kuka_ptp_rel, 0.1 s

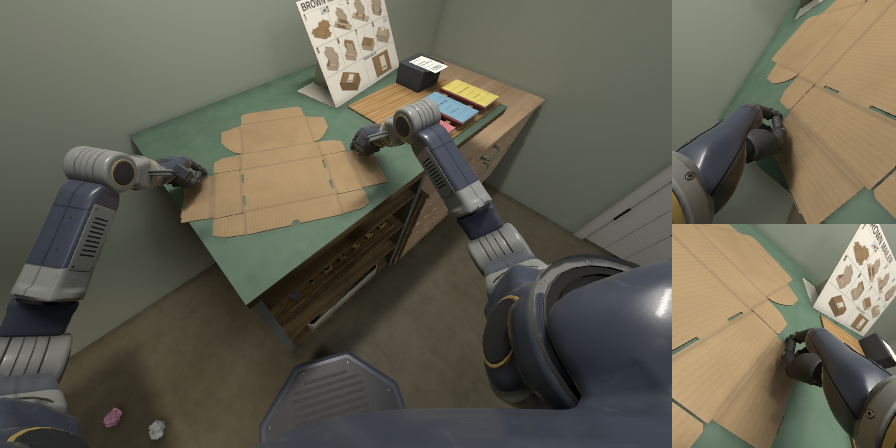R joints 41 54 -52 83 40 -72 6, 625 -237 825, 10 2 -99, 97 21 10, 0, tips 28 80 92, 21 110 122, 5 37 68, -10 34 64, -20 35 58. L joints 45 58 -61 84 46 -68 9, 620 222 825, 10 -3 -99, -96 25 -10, 0, tips 28 -81 92, 21 -110 122, 6 -37 69, -9 -34 63, -20 -35 59. Torso joints 447. Base. Head -14 54. Camera 104 -18 1298, 56 -14 -81, -25 -97 0

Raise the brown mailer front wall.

R: PTP_REL {A1 0.02, A2 -0.45, A3 -0.31, A4 -0.45, A5 -0.21, A6 0.72, A7 -0.22}
L: PTP_REL {A1 -0.04, A2 -0.48, A3 -0.21, A4 -0.45, A5 -0.28, A6 0.60, A7 -0.28}
